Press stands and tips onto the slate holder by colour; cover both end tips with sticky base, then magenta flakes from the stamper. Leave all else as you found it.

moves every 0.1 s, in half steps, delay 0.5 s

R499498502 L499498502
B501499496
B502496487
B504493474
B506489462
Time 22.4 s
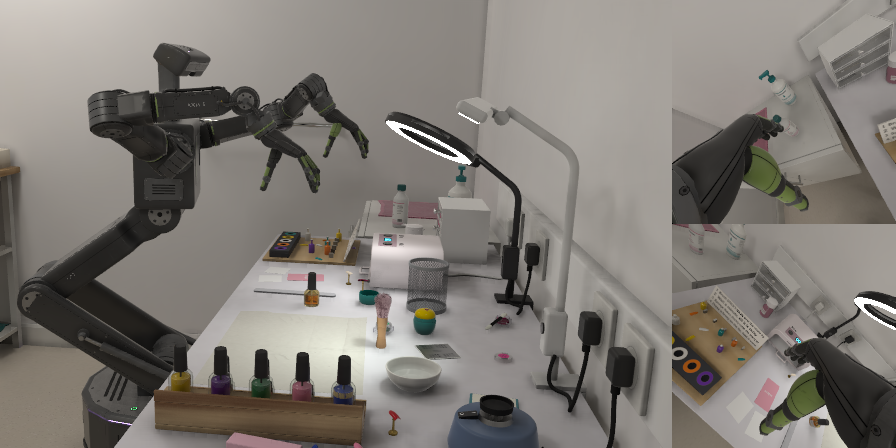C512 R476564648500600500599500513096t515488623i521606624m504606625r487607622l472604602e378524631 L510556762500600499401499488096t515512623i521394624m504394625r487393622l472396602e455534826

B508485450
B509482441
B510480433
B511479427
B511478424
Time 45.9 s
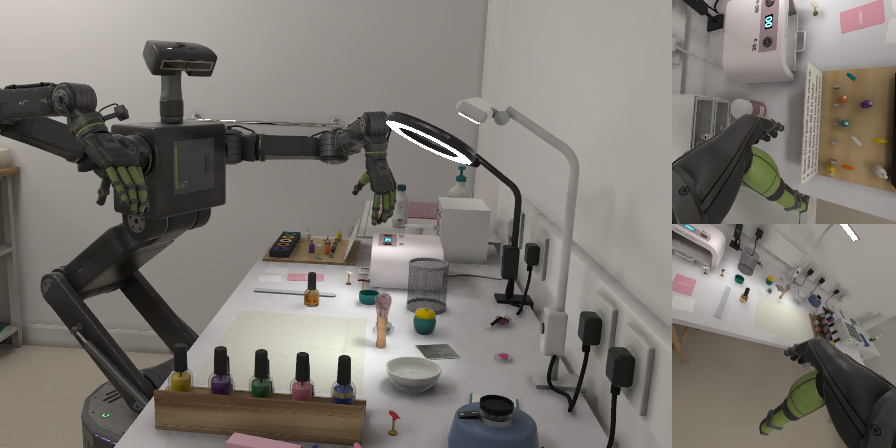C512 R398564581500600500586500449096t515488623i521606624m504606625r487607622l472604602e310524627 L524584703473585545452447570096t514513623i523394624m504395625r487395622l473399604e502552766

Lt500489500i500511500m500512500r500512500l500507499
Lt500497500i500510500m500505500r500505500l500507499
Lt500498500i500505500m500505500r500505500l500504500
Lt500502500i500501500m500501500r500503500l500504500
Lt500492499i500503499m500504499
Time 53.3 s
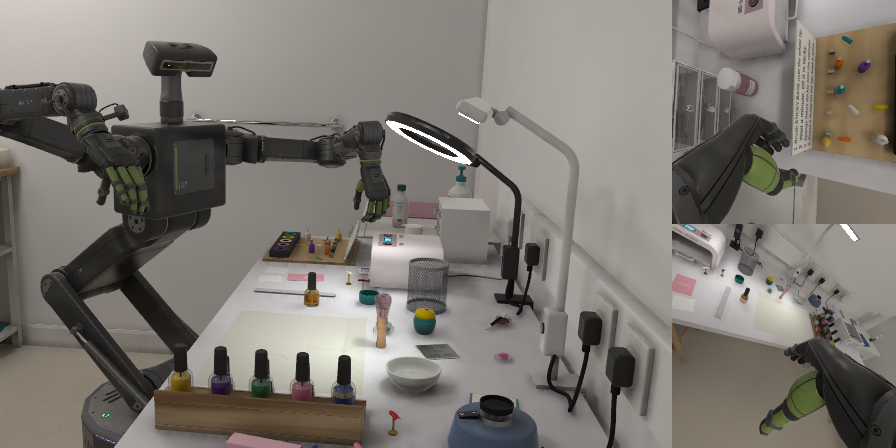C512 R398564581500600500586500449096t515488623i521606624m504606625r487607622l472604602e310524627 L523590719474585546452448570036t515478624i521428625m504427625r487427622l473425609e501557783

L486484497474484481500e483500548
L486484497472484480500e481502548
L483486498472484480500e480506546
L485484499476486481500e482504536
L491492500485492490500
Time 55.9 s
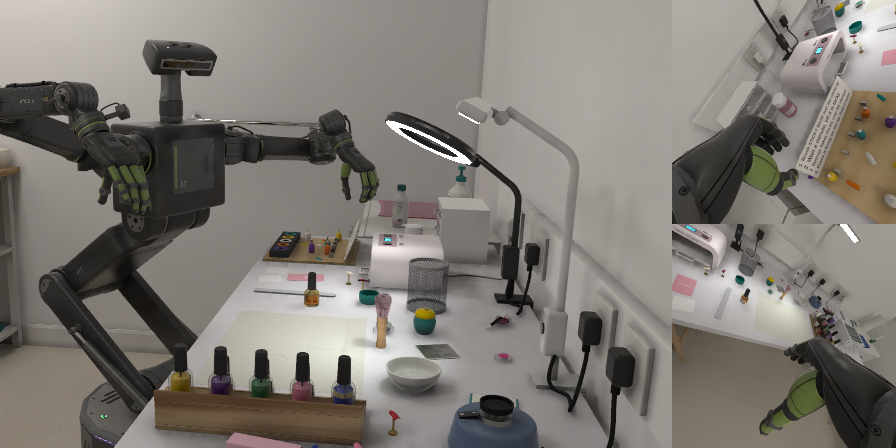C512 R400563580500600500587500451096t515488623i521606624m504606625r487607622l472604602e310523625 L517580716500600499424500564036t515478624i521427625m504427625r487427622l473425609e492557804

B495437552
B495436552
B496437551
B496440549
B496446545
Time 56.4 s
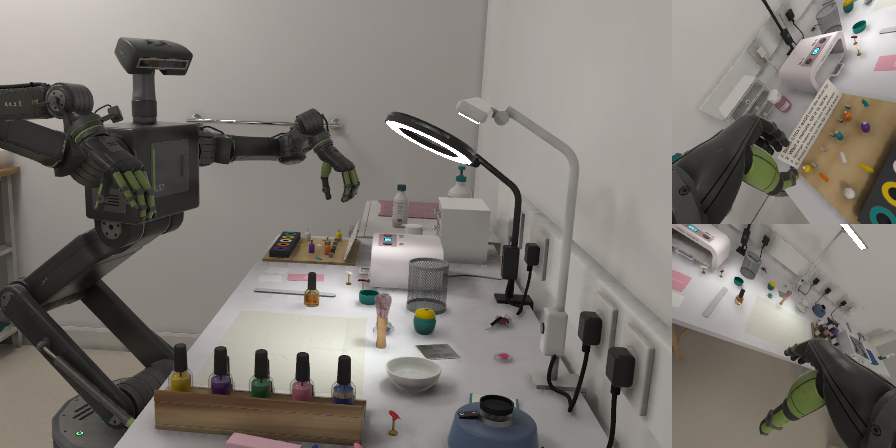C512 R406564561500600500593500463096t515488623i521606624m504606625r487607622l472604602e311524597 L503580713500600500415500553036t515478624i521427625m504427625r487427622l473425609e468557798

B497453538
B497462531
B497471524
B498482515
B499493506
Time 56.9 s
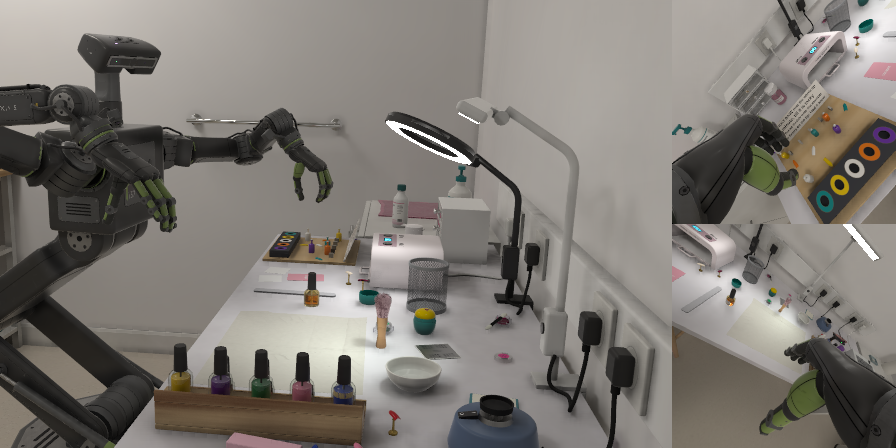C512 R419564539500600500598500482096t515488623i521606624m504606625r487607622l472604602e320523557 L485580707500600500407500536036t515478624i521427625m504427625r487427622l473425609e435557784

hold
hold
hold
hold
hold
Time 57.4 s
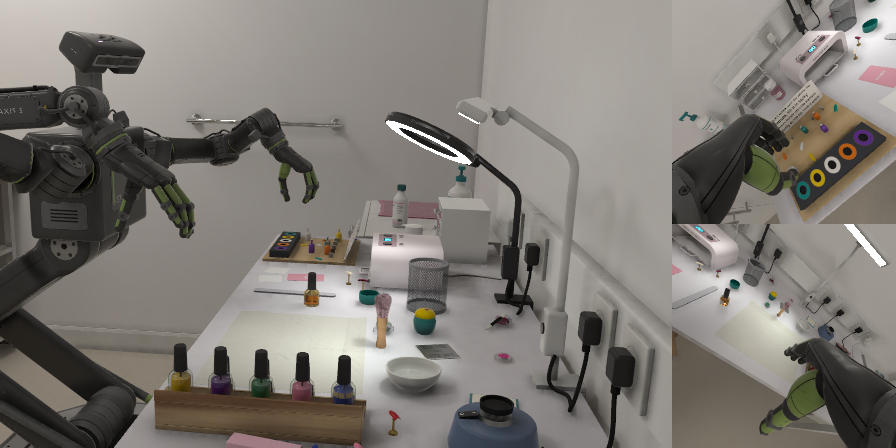C512 R427564530500600500600500491096t515488623i521606624m504606625r487607622l472604602e328523535 L477580703500600500404500527036t515478624i521427625m504427625r487427622l473425609e417557774

hold
hold
hold
Lt500502501i500499501m500501500
Lt500508502i499491502m500509496r500506498l500501500
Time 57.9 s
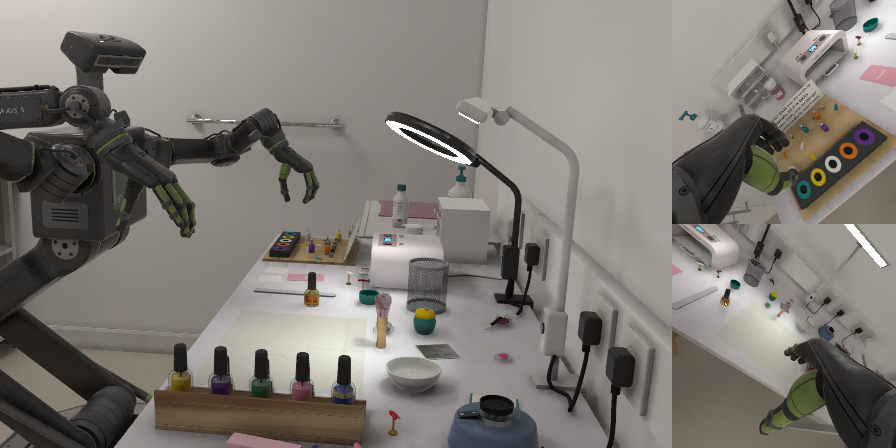C512 R427564531500600500600500491096t515488623i521606624m504606625r487607622l472604602e328523535 L478580704500600500404500527036t515478624i521427625m504427625r487427622l473425609e418557774

Lt500520501i497479501m501522480r501520486l503515496
Lt500528499i495472498m502527461r502531467l506532481
Lt500526497i495477496m502519456r503527453l506533463
Li497487497r502512460l503519458
Lm501502490r501502477l501506472
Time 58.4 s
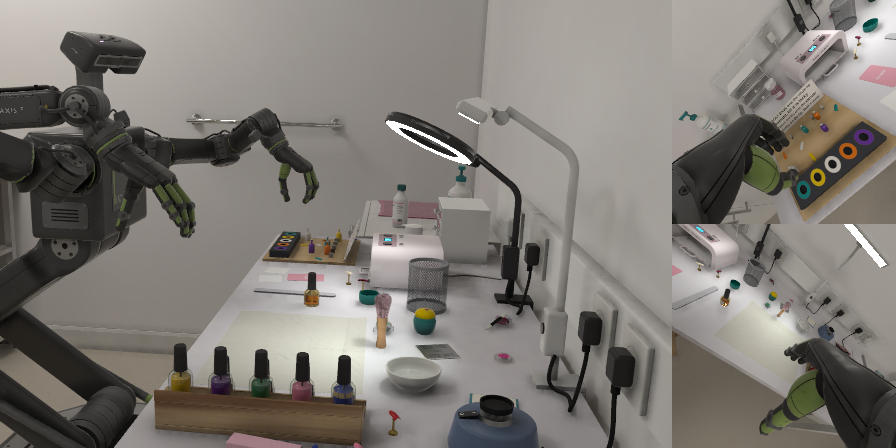C512 R427564531500600500600500491096t515488623i521606624m504606625r487607622l472604602e328524535 L477580703500600500404500527037t515479624i521427625m504427625r487427622l473425609e418557774

Lm500500496
Ll501500498
L508504493t500484502i500512502r500500499l500499496
L520510477
L535518459t500485501i500513501
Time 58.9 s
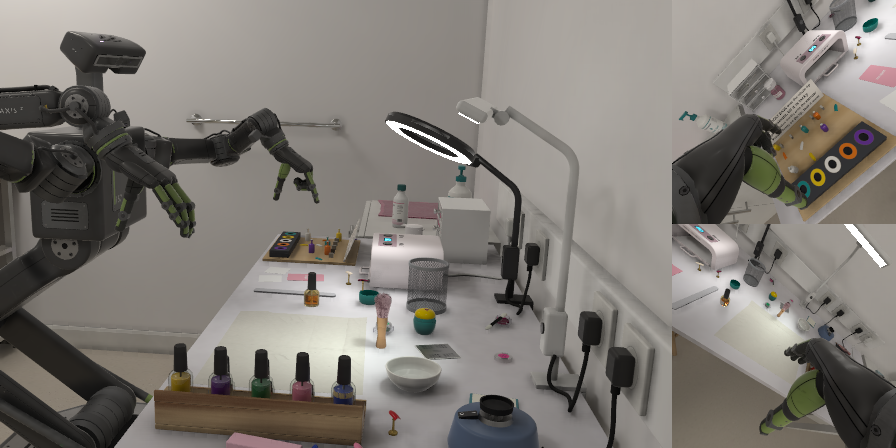C512 R427564530500600500600500491096t515488623i521606624m504606625r487607622l472604602e328524535 L477580703500600500404500527071t515511623i515394624m506456576r490460571l479461568e418557774

L549524446t500491500i500511500
L558528437t500491500i500511500
L561528434t500489500i500511500
L558528435t500490500i500511500
L554528440t500491500i500511500
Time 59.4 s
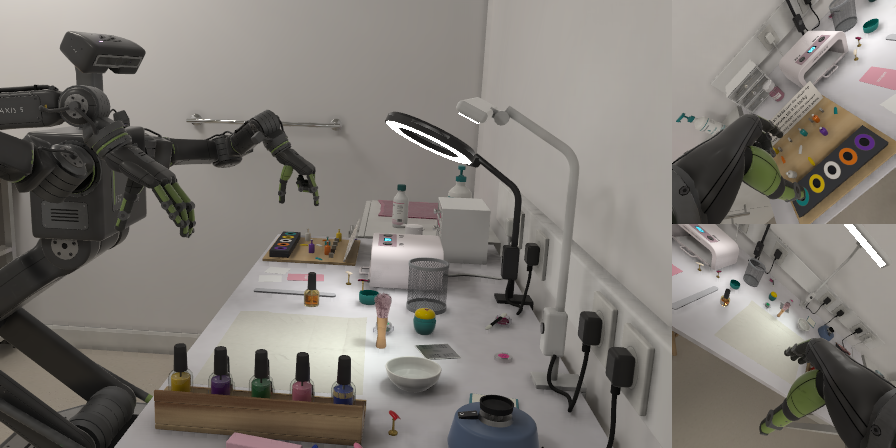C512 R427564531500600500600500491096t515488623i521606624m504606625r487607622l472604602e328523535 L479581701500600500404500527055t515501625i515404626m506456574r490460566l479461560e420558772

L541528453t500492500i500512500
L524530474t500491500i500506500
L509526491t500496500i500506500
L502512501t500495500
Lt501493498i501510498m500500499r500500499
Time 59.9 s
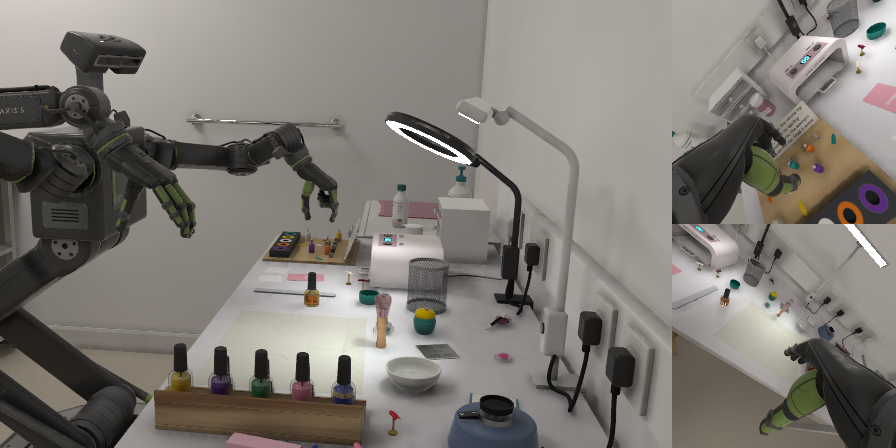C512 R427564530500600500600500491096t515488623i521606624m504606625r487607622l472604602e328523535 L495589683499600500404499527030t515484625i515422626m506456574r490460566l479461559e434562756

Lt500497499i500501499m500500501r499500500
Lm500500501
Li499496501m500500501
hold
Lr501500500
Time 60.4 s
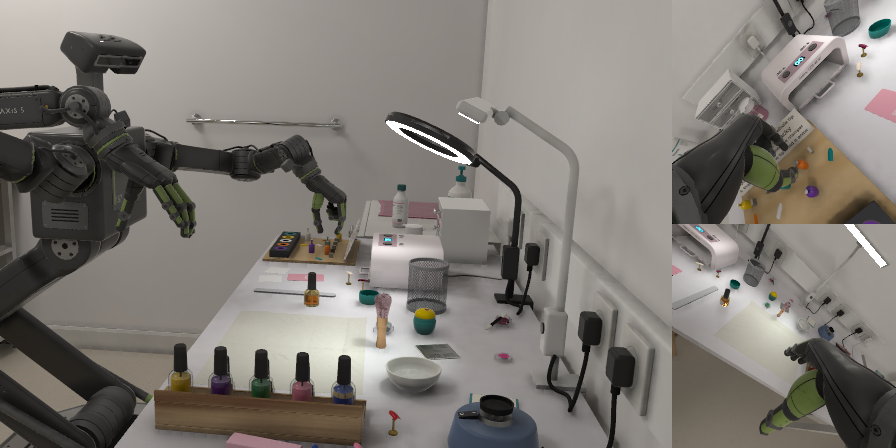C512 R427564530500600500600500491096t515488623i521606624m504606625r487607622l472604602e328523535 L500595677500600500404500527017t515476625i515432626m506456574r490460566l479461559e438565749

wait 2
L499514502
L498528504e495508506
L498538504e496510505
L498536504
L498536504
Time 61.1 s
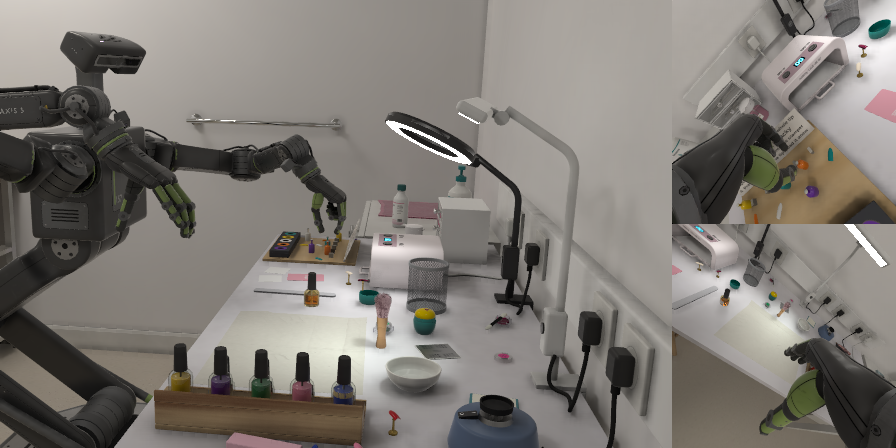C512 R427564530500600500600500491096t515488623i521606624m504606625r487607622l472604602e328523535 L500595677500600500404500527013t515473624i515433626m506456575r490460566l478461559e438565749

L499528502
L499516502
hold
hold
Lt500496501i500506500
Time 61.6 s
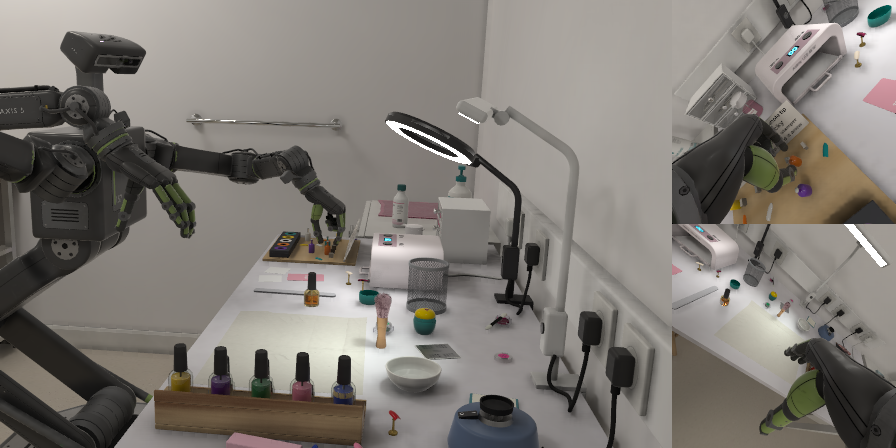C512 R427564530500600500600500491096t515488623i521606624m504606625r487607622l472604602e328523535 L500603678500600500404500527013t515473624i515433626m506457575r490460566l479461559e437567750

hold
Lt500496500i500506500
Lt500494500i501506500
Lt500494500i501506500
Lt500499500i500502500
Lt500493497i501508497m500500499r500500499
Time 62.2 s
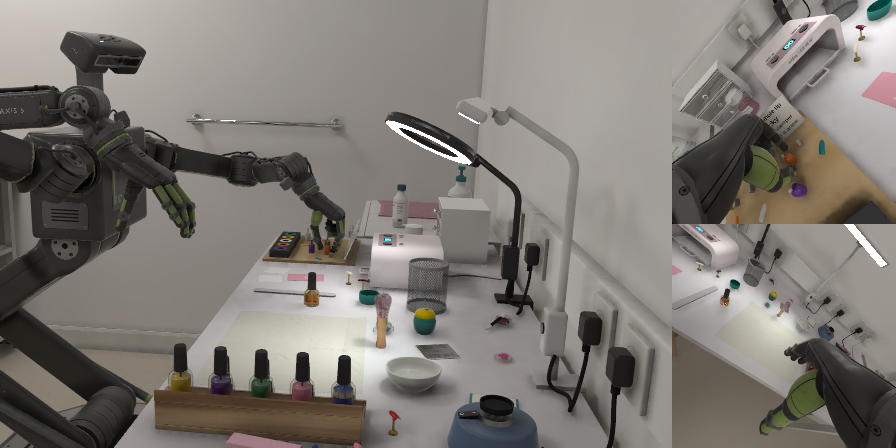C512 R427564530500600500600500491096t515488623i521606624m504606625r487607622l472604602e328523535 L500606678500600500404500527012t515472624i515434626m506457575r490460566l479461559e436569750

Lt501487495i502514494m500500497r500500497l500500497
L501496503t502482493i503518493l501500497
L501476503i503516494m500500497r500500497
L497452501t502482494i503516494m500500497r500500497l501499498
L488434503i503517494m500500497l500500498
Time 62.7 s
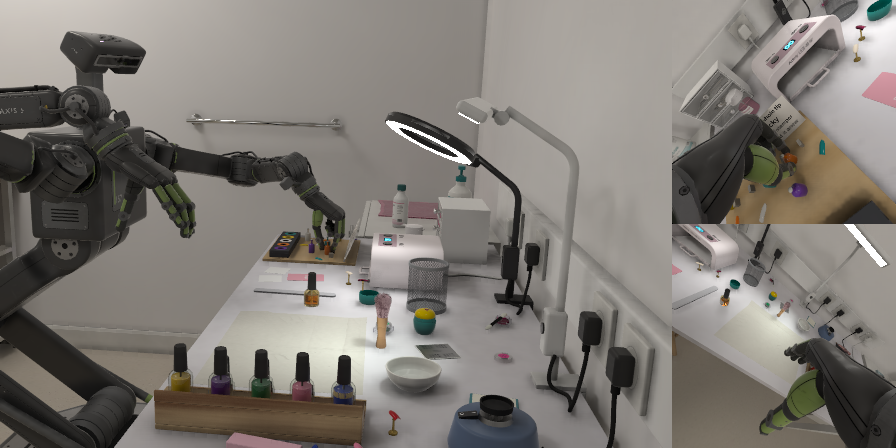C512 R427564530500600500600500491096t515488623i521606624m504606625r487607622l472604602e328523535 L500606678500600500404500527004t515468625i516440627m506457575r490460566l479461559e436569750

L471430508m500500497r500500497l500500498
L442452514m500500497r500500497l500500498
L415482519e473492542
L403496522m500500497r499499498l500499498e467494549
L405500521
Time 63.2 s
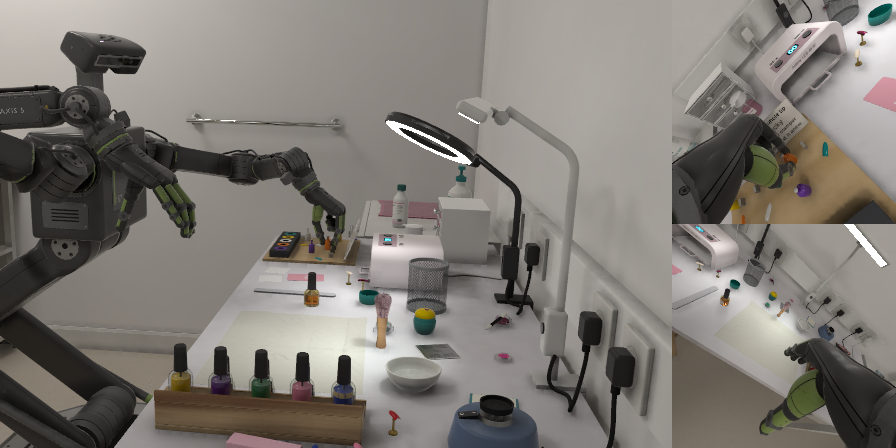C512 R427564530500600500600500491096t515488623i521606624m504606625r487607622l472604602e328523535 L500601678500600500404500527003t515466624i516441625m506456571r491460562l479460556e437567750

L423514516m500500497r500499498l500499498
L446526511
L471540506
L492540503m500499498r499498499l500499499
L499526502
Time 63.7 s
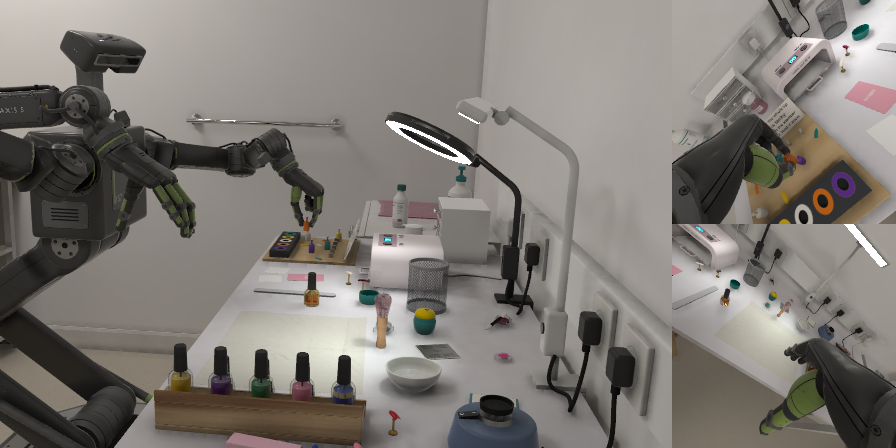C512 R427564530500600500600500491096t515488623i521606624m504606625r487607622l472604602e328523535 L486592681500600500404501527003t515467624i516441626m506456567r491460559l479460553e432563758

hold
hold
hold
hold
hold
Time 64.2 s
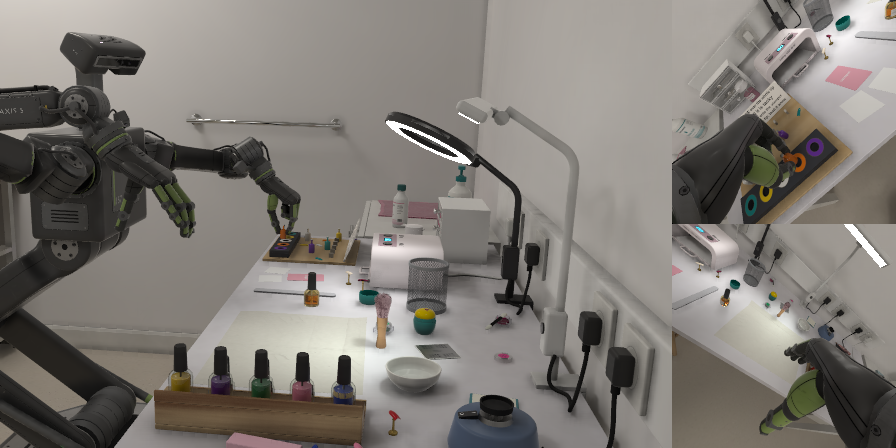C512 R427564530500600500600500491096t515488623i521606624m504606625r487607622l472604602e328524535 L471599684500600500404500527003t515467624i516441626m506456564r490459556l478459551e427567764

hold
L497504501500500496500
L497508501500500491500
L498510504499500493500
L501506503
L501506503
L502506501
hold
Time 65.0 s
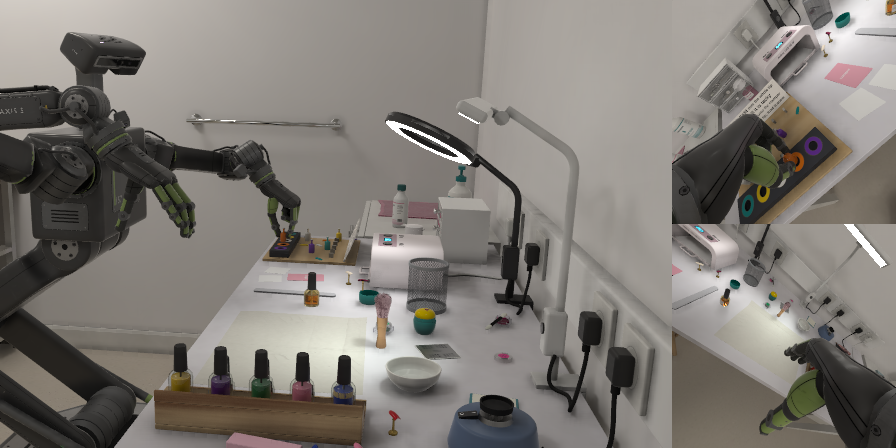C512 R427564530500600500600500491096t515488623i521606624m504606625r487607622l472604602e328524535 L471600684500600500404500527003t515467624i516441626m506455562r490458556l478458551e426567764

hold
hold
hold
hold
L499510502t504473489i505527487m500500501l500501501
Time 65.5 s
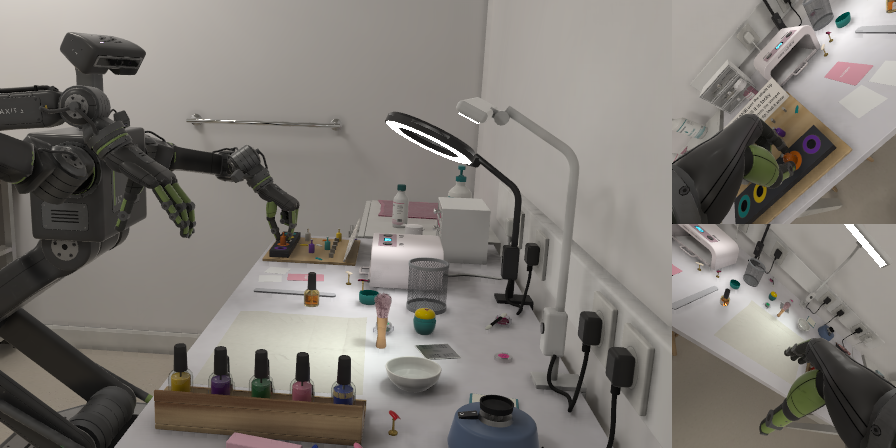C512 R427564530500600500600500491096t515488623i521606624m504606625r487607622l472604602e328524535 L470602684504600500404504527003t515467624i516441626m506455562r490458556l478458551e425569765

L499520502t506462480i508537477
L499524502t506461480i508538477
L498530504t506461479l501500500
L498532504t505461479
L499526502m500500499
L501512503
L504500502
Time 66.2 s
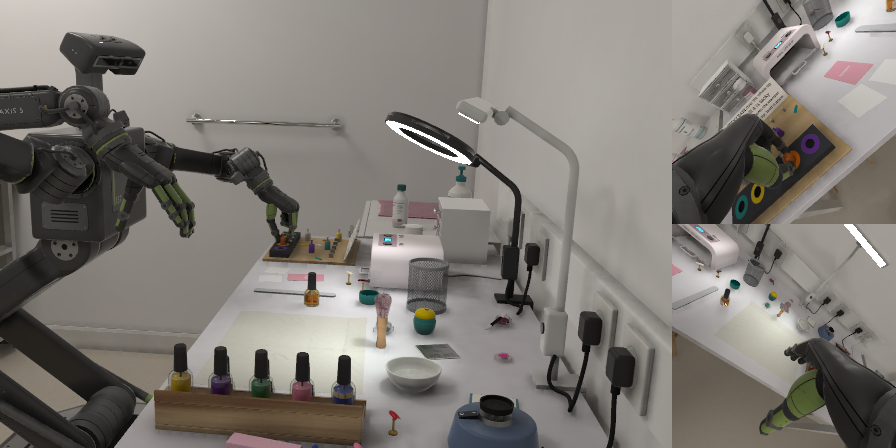C512 R427564530500600500600500491096t515488623i521606624m504606625r487607622l472604602e328524535 L471604684505600499404505527002t515466624i516442625m506455563r490458556l478459551e425569765

L504498502
hold
hold
Lt502479492i504521491
Lt500501500i500501500
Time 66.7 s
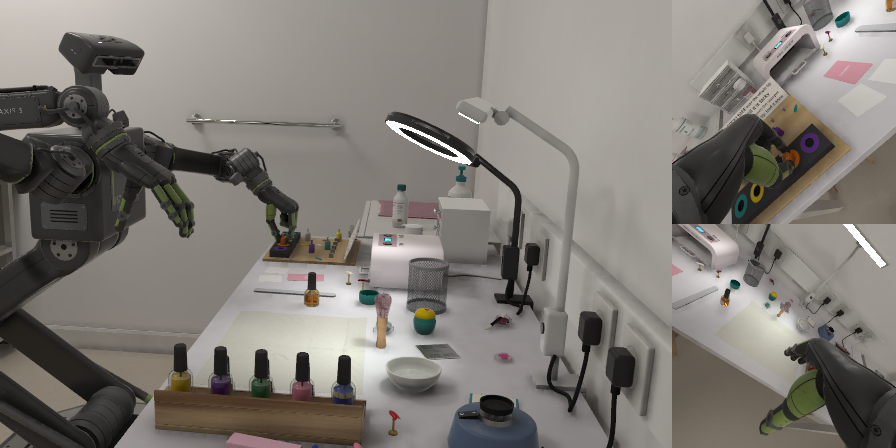C512 R427564530500600500600500491096t515488623i521606624m504606625r487607622l472604602e328524535 L470604684505600499404505527002t515465624i516441625m506455563r490458556l478459551e425570765

Lt500502500i499498500
L500500500t499504500i498496500
Lt499506500i498492500m500500502r500501502l500501502
Lt500506500i499492499m500501507r501503503l500501504
Lt500504500i499496499m500501505r500502506l500501503
Lt500501500i500499500m500501507r500501504l501501505
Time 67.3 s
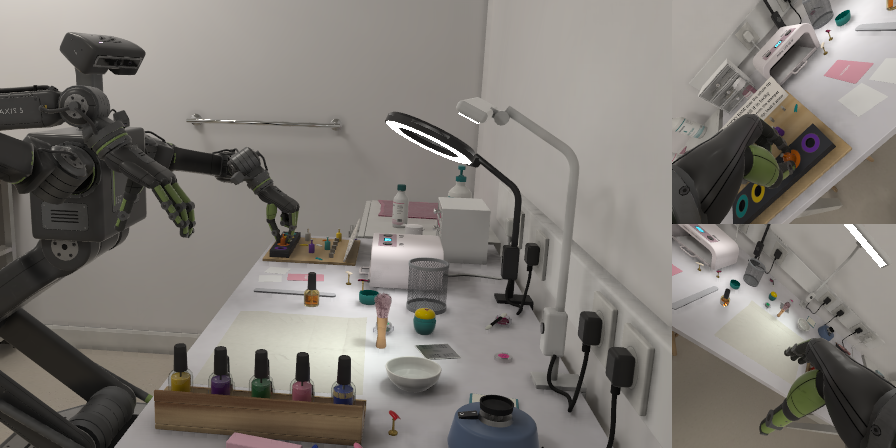C512 R427564530500600500600500491096t515488623i521606624m504606625r487607622l472604602e328524535 L471604684504600500404504527003t516466624i518441626m506455562r490458556l478459551e425569765

L501488503m500500505r500500503l501501504
L501468503m500500505r500500502l501501504e504478500
L502446501i500501500r500500502l500500502
L502430501m500500502r500500502
L521440499r500500502l500500501
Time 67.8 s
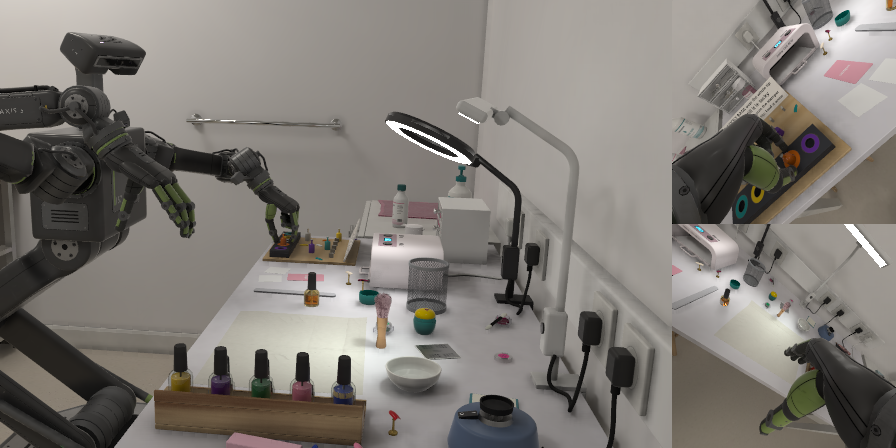C512 R427564530500600500600500491096t515488623i521606624m504606625r487607622l472604602e328524535 L471604684504600500404504527014t515474624i515433625m507456568r490460559l478460554e425569765

L554468495501500503500r500500502
L575496492501500507500
L581510493
L564518496500500504500
L537526498
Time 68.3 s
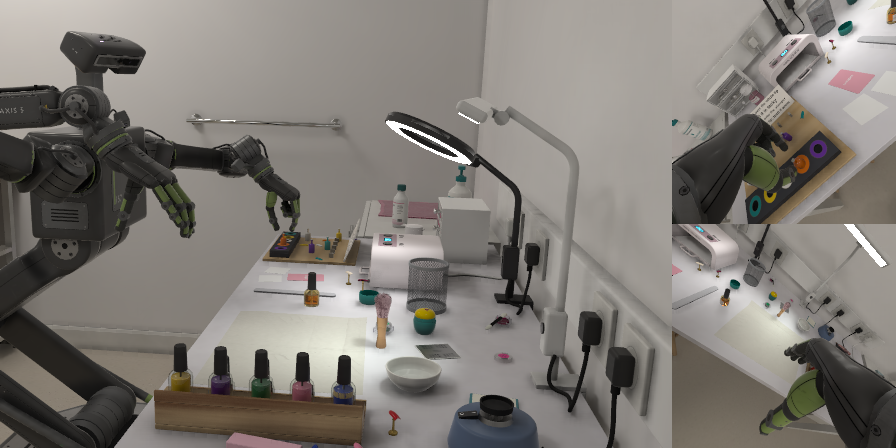C512 R427564530500600500600500491096t515488623i521606624m504606625r487607622l472604602e328524535 L471594684504600499404504527014t515474624i515433626m507456573r490460564l478461559e427564764

L513524500
hold
L499502502
L499500502
hold
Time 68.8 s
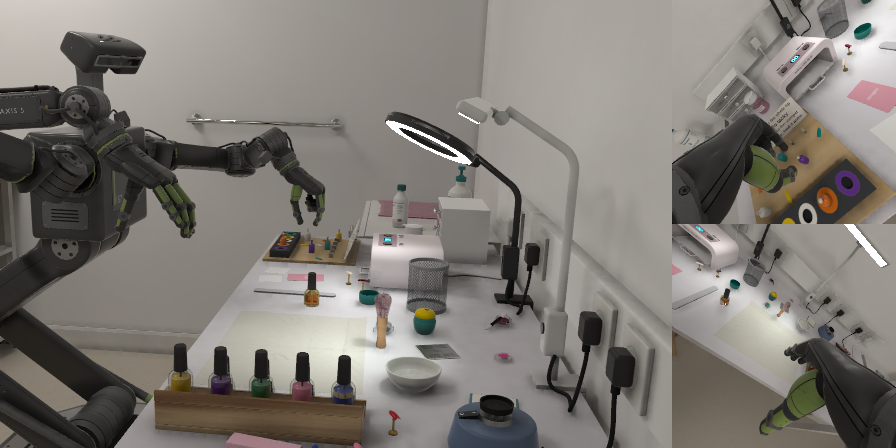C512 R427564530500600500600500491096t515488623i521606624m504606625r487607622l472604602e328524535 L488592682500600500404500527014t515474624i515433626m507456574r490460566l478461560e433563757

hold
hold
hold
L499514502
L499528502
